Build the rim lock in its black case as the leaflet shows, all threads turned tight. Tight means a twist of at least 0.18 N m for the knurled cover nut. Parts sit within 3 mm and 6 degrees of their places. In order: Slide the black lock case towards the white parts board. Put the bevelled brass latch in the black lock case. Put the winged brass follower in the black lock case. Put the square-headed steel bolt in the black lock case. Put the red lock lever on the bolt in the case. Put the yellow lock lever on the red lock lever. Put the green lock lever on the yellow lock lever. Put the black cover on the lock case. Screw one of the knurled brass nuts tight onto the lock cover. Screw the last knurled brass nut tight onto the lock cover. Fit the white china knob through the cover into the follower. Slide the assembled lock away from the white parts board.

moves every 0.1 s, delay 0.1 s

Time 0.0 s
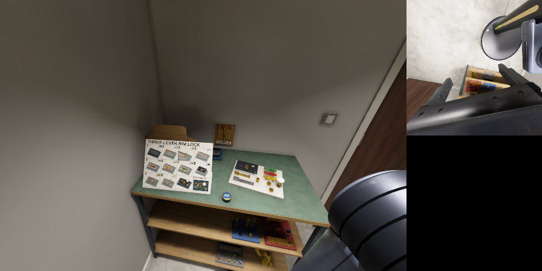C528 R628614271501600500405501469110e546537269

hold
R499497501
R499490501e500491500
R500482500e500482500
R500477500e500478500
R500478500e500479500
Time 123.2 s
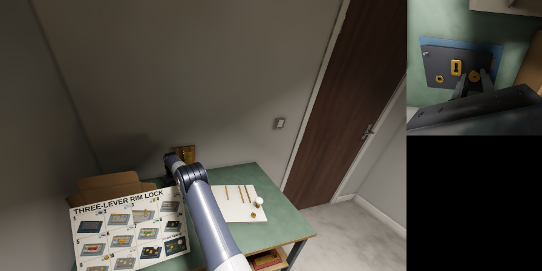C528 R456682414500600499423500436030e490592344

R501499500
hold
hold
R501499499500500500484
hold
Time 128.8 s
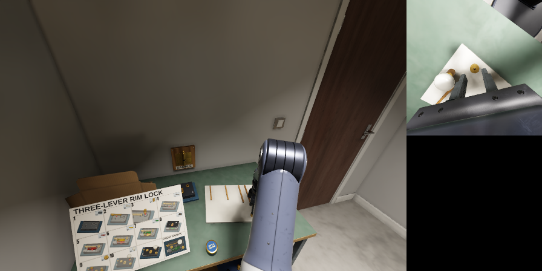C528 R566681379500600501448500414037e547559326

R499502499
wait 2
R500499500
hold
R499500500
hold
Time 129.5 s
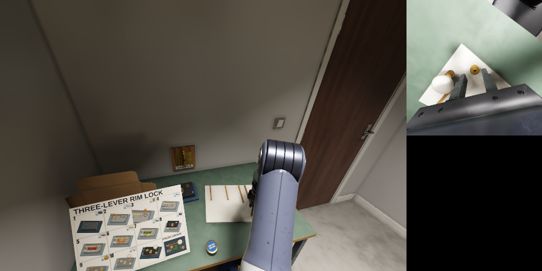C528 R566682379500600501448501414037e548560327

hold
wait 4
R500504499
R500509498
R500512498
R500513499
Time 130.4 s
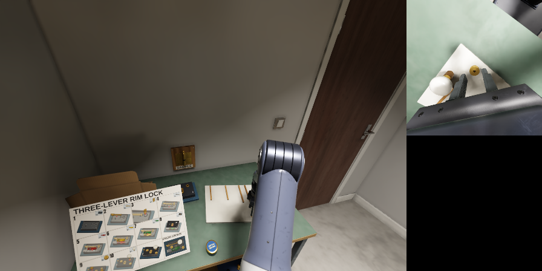C528 R566684379500600501448501414037e548561328

R500512499
R500509499
hold
hold
R500499500
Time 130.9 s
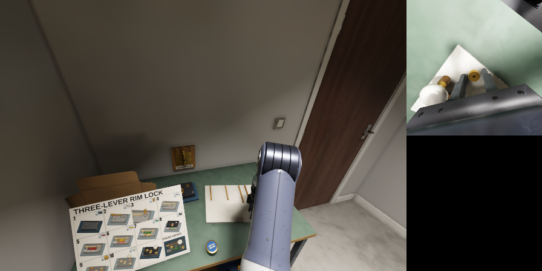C528 R566690379500600500448501414037e549564331

hold
R500500500500500500477
hold
R500499499
hold
R500498499
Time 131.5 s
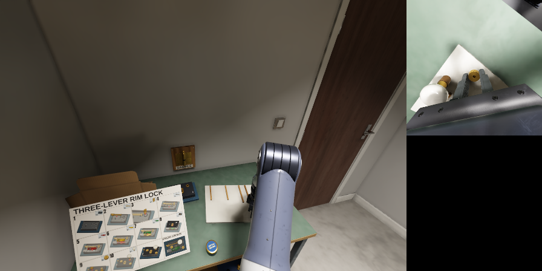C528 R566690379500600500448501414026e549564331

R500493499
R499486500
R497474501500498500500
R493466502500495501500
R480468507500488501500
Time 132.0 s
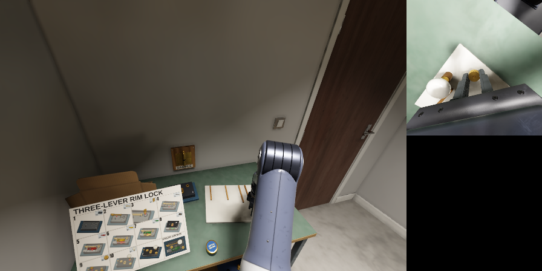C528 R566683379500600501449501414025e548561328

R466477513500480500500
R456487517500474500500
R452496518500471500500
R451500519500471500500
R452500519500471501500
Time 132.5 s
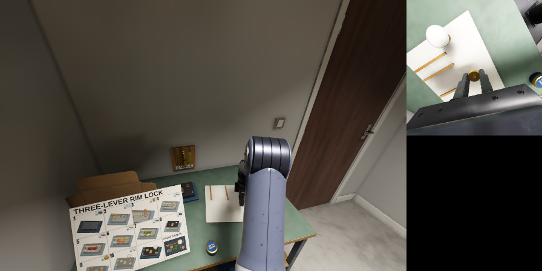C528 R547673387500600500486500401025e537557326

R452500519500471501500
R452500519501471501500
R452500518501471501500
R453499518500472501500
R452499518500471500500
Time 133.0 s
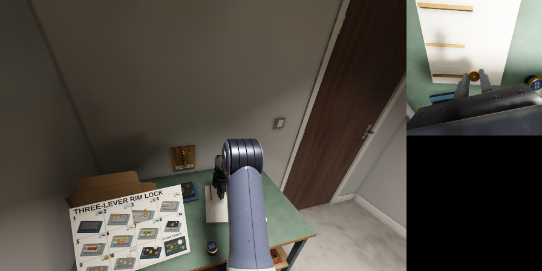C528 R520673398500600501541501409025e524561332

R452499519501471500500
R452499519501471501500
R453500518500471501500
R458501516500474501500
R465502513501479501500
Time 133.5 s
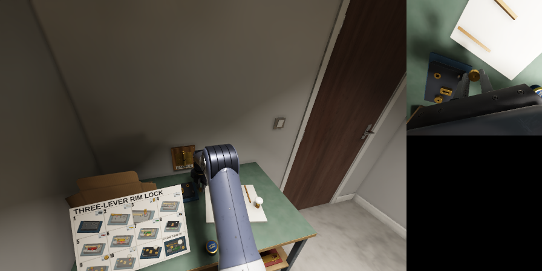C528 R494673408500600500583500445025e510570338

R479506508501487500500
R493510503
R500507500500499501500
hold
R501499499
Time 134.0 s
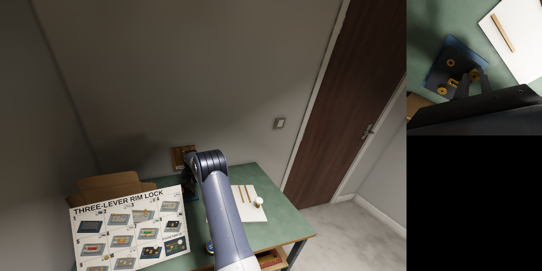C528 R483677412499600500593501464025e505577341

hold
hold
hold
hold
R501499499
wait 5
R501504500
R502509500
R502510500
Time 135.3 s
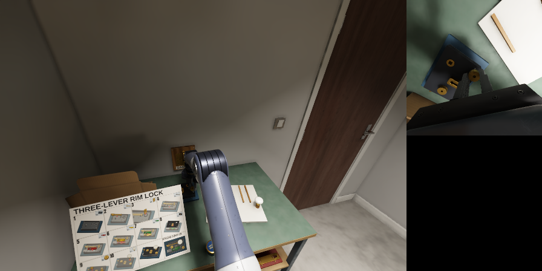C528 R483677412499600500593501464025e505577342

R501507499
hold
hold
hold
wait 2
R501499499500523500500
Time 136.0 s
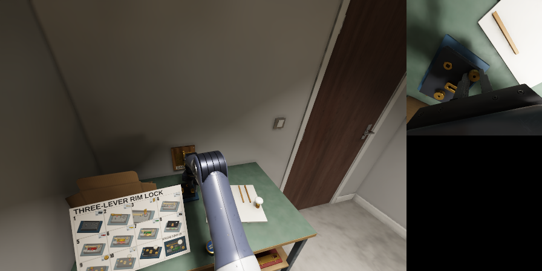C528 R484681412499600500593501464025e505579343

R501499499500547500500
R501499499500554500500
R501499499499554500500
R500499499499555500500
R500499499499555499500
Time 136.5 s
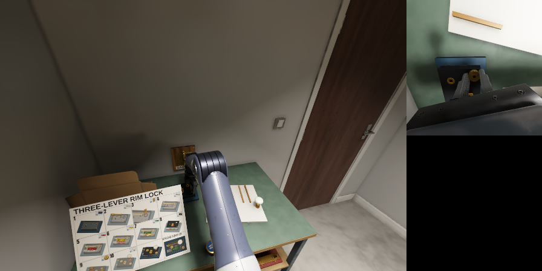C528 R484681412499600501542501409025e505579343

R500499499499555499500
R500499499499555500500
R500499499500554500500
R500499499499555500500
R500499499499556500500
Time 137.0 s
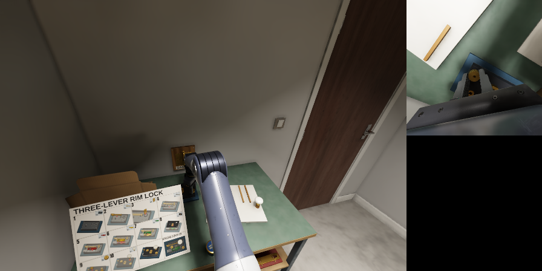C528 R484681412500600501444501417025e504579343

R500499499500555500500
R500499499500556500500
R500499499500555500500
R499499499500554500500
R499499499500554500500
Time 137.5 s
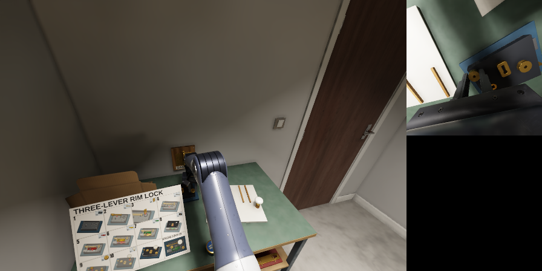C528 R484681412500600500400500508025e504579343

R499499499500555500500
R500499499499555500500
R500499500499554500500
R500499500500555500500
R500499500500555499500
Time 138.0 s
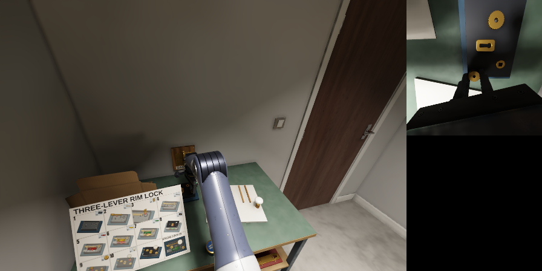C528 R484681412499600500456500590025e505579343

R500499500500555499500
R500499500500555500500
R500499500500555500500
R500499500500555500500
R500499500500551500500
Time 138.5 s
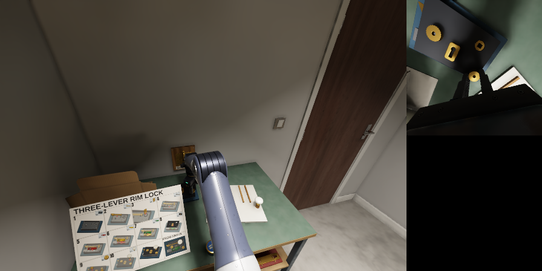C528 R484681413499600500556500583025e505579343

R500499500500532500500
R500499500500511500500
hold
hold
R500499500501500501510
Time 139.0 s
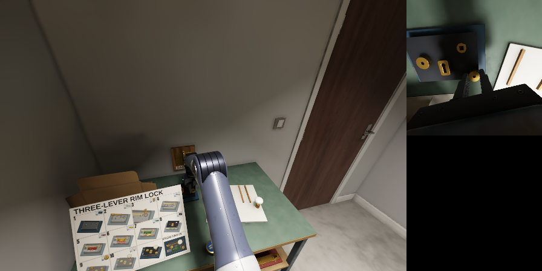C528 R484681413499600500589501546025e505580343

R500499500501500501506
R500499500500499500500
R501499499
hold
hold
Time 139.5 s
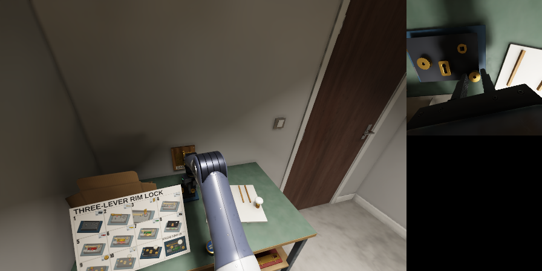C528 R484681413499600500588501547031e505579343

R501500499500496500500
R501500499500477500500
R500499499500456500500
R500499499501447501500
R501499499501446501500
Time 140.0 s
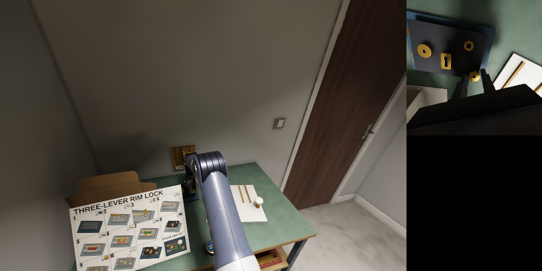C528 R484681412499600500567500574031e505580343

R501499499500445500500
R501499499500444500500
R500499499500445500500
R501499499501445500500
R501500499501445501500
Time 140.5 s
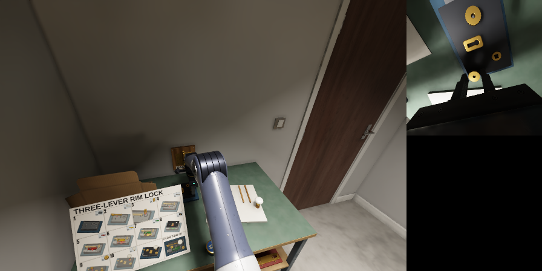C528 R484681412499600500470500595031e505579343

R501499499500446501500
R501499500500445500500
R500499500500444500500
R500500499500445500500
R500499499501445500500
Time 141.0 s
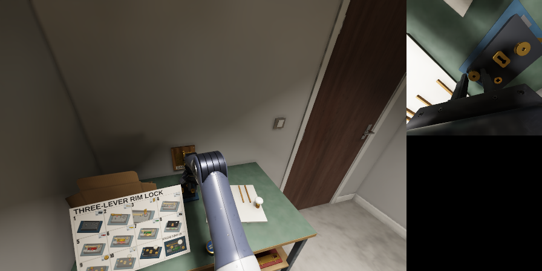C528 R484681413499600500403499523031e505579343

R501499499501445500500
R501499499500444500500
R501500499500444500500
R501499499500445501500
R501499499500445501500
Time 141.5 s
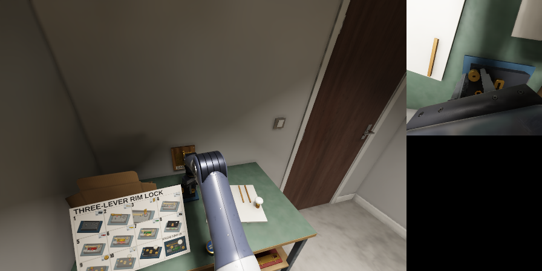C528 R484681412500600501432500427031e505579343

R500499500501445500500
R500499500501445500500
R500499499501444500500
R501499499500445500500
R501499499500445500500
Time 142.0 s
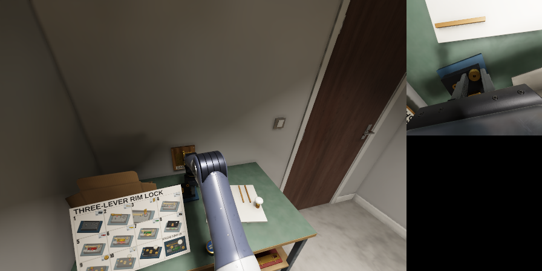C528 R484681412499600501530501404031e505579343

R501500499500446500500
R501500499501445501500
R500499499501445501500
R501499499501449500500
R500499499500468500500
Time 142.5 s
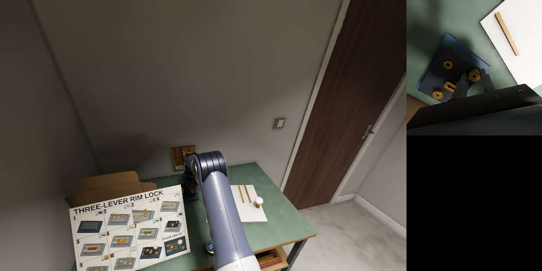C528 R484681412499600501597501477031e505579343

hold
hold
R501499500500500500500
hold
R501500499500500500483
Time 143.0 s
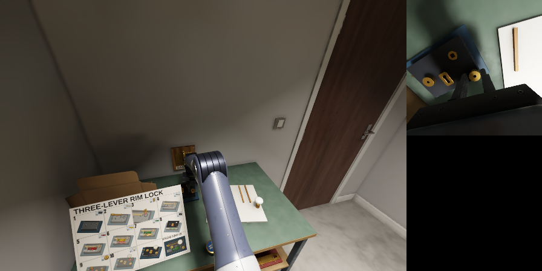C528 R483681412499600500600501505031e505579343

hold
hold
hold
R500499499500504500500
R500499499500523500500
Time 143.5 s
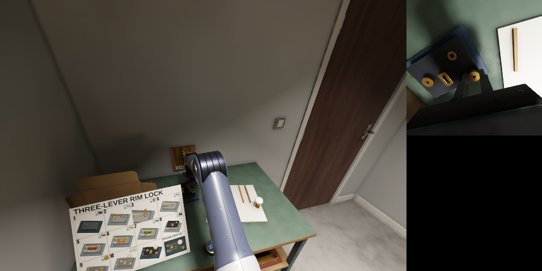C528 R484681412499600500600501506025e505579343

R500499499500544500500
R500499499500553500500
R500499499500555500500
R500499499500555500500
R500499499499554500500
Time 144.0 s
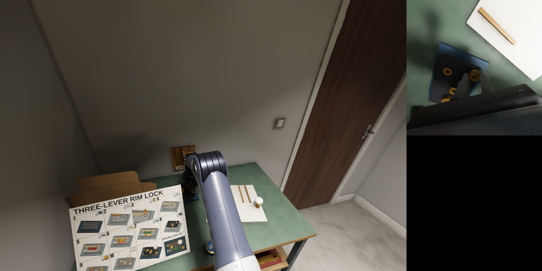C528 R484681412499600501576501435025e505579343

R500499499499555500500
R500499499499555500500
R500499499499555500500
R500499499499556500500
R500499499499556500500
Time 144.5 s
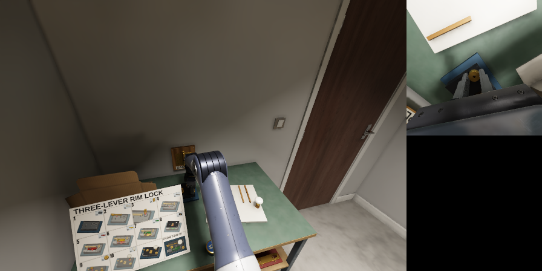C528 R484681412499600501483501401025e505579343

R500499499499555500500
R500499499499555500500
R500499499500555500500
R500499499500555500500
R500499499500556500500
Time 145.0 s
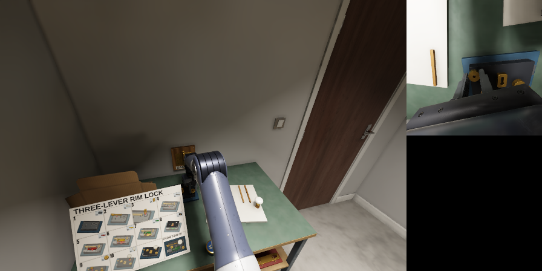C528 R484681412500600501406500465025e504579343

R500499499500556500500
R500499499500555500500
R500499499500555500500
R500499499500555500500
R500499499499556500500
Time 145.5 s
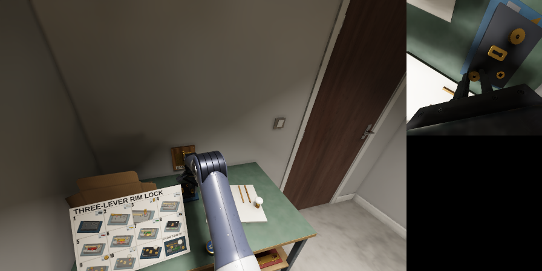C528 R484681412500600501423499564025e504579343

R500499499499555500500
R500499499500554500500
R500499499500554500500
R500499499500556500500
R500499499500556500500
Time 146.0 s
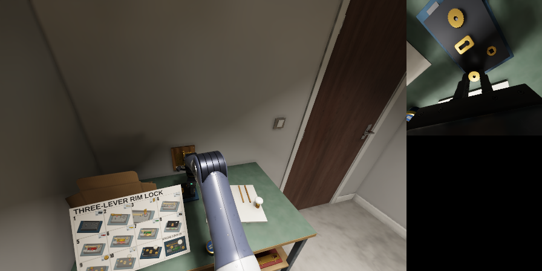C528 R484681412499600500516500599025e505579343

R500499499499555500500
R500499499499551500500
R500499499500532500500
hold
R500499499500502500500
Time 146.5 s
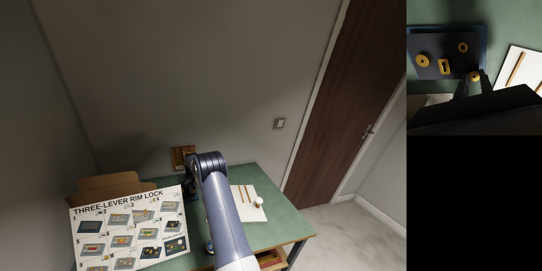C528 R484681412499600501587500549025e505579343

hold
hold
R500499499500499500510
R500499499500499500506
hold
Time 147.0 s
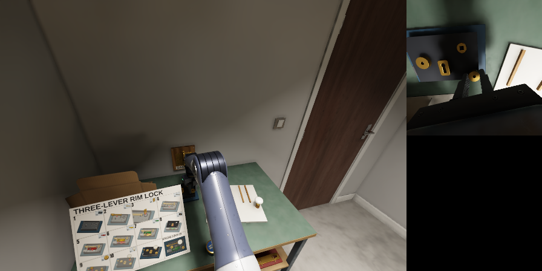C528 R484681412499600500588500547030e504579343

hold
R501499500500496501500
R501499500500477501500
R501499499500457500500
R501499499501447500500
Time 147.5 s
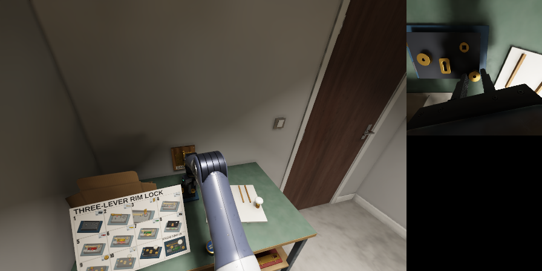C528 R484681413499600500580501560031e505579343

R500499499501445500500
R501499499500444500500
R501500499500445500500
R501500499500445501500
R500499499500445501500
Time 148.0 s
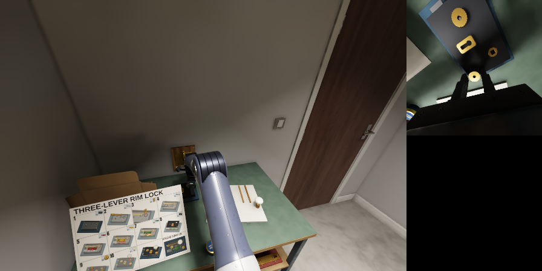C528 R484681412499600500490500600031e505579343

R501499500501445500500
R501499499501444500500
R500499499500444500500
R500499499500445500500
R501500499500446500500
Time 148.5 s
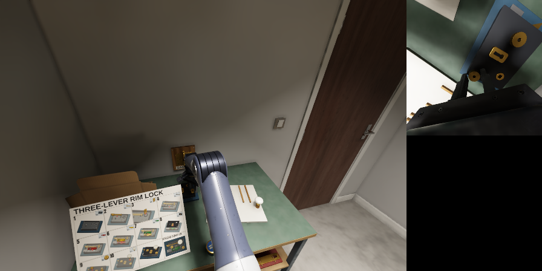C528 R484681412500600500409499541031e504579343

R501499499500445501500
R501499500500445501500
R501499500501445500500
R501499499501445500500
R500499499500445500500
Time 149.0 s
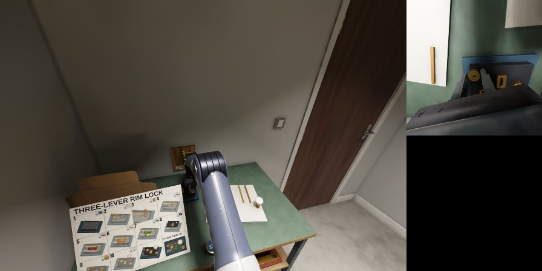C528 R484681413499600501418500442031e505579343

R500499499500445500500
R500500499501445500500
R501499499501445500500
R501499499500445500500
R501499499500445500500
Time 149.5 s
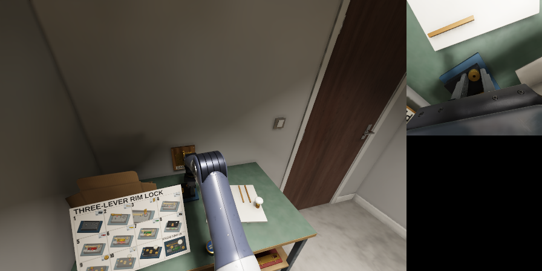C528 R484681412499600501509501400031e505579343

R501500500500445501500
R501499500500444501500
R500499499501446500500
R500499499501445500500
R500499499500448500500
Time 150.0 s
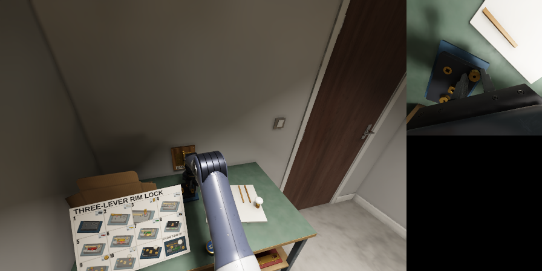C528 R484681412499600501590501457031e505579343

R501500499500468500500
R501499499500489500500
hold
hold
R501500499501500501483
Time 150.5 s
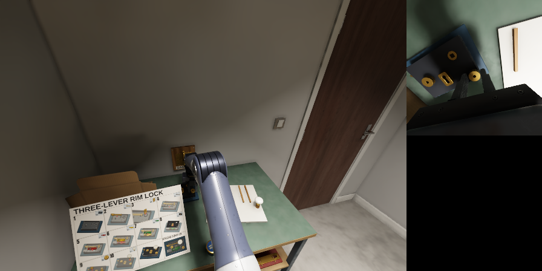C528 R484681412499600500600501506031e505579343

hold
R500499499500500500500
R500499500
R500499500500504500500
R500499500500523500500
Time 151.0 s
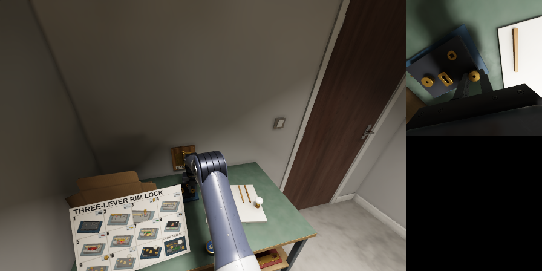C528 R484682412499600500600501506025e505579343

R500499500500544500500
R500499500500554500500
R500499500500555500500
R500499500500555500500
R500499500499556500500
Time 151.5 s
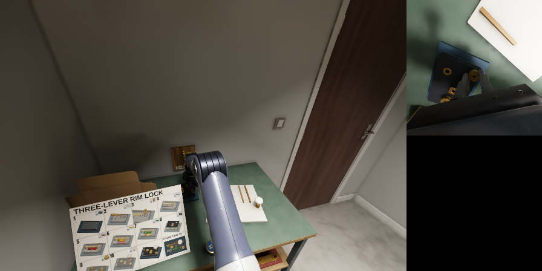C528 R484682412499600501577502436025e505579343

R500499499499555500500
R500499499499556499500
R500499499499556499500
R500499499500555500500
R500499499500555500500
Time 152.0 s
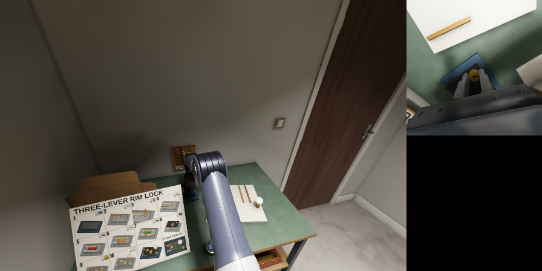C528 R484682412500600500483500401025e504579343

R500499499500555500500
R500499499500555500500
R500499499500554500500
R500499499500555500500
R500499499500555500500
